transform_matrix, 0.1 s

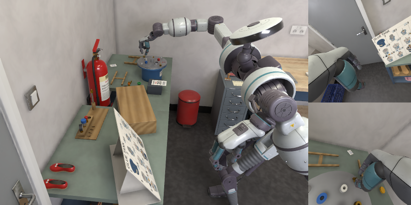R 639 -806 199, 2 -3 -100, 71 -70 4, 9, tips 22 38 153, 23 79 155, 8 54 93. L 417 593 383, 0 0 -100, -97 -26 0, 40, tips 21 -27 153, 30 -88 155, 6 -88 154. Base. Camera 721 1152 1006, -8 -83 -56, -100 7 3
right matrix: 0.700 0.714 0.025 0.639 0.714 -0.699 -0.029 -0.806 -0.003 0.038 -0.999 0.199; gripper: 0.009; thumb: 0.022 0.038 0.153; index: 0.023 0.079 0.155; middle: 0.008 0.054 0.093
left matrix: 0.256 -0.967 0.001 0.417 -0.967 -0.256 0.001 0.593 -0.001 -0.002 -1.000 0.383; gripper: 0.040; thumb: 0.021 -0.027 0.153; index: 0.030 -0.088 0.155; middle: 0.006 -0.088 0.154
base: 0.000 0.000 0.000

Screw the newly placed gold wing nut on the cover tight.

right matrix: 0.615 0.788 0.032 0.639 0.789 -0.614 -0.018 -0.808 0.006 0.037 -0.999 0.199; thumb: 0.021 0.038 0.153
left matrix: 0.256 -0.967 0.001 0.417 -0.967 -0.256 0.002 0.593 -0.001 -0.002 -1.000 0.383; gripper: 0.041
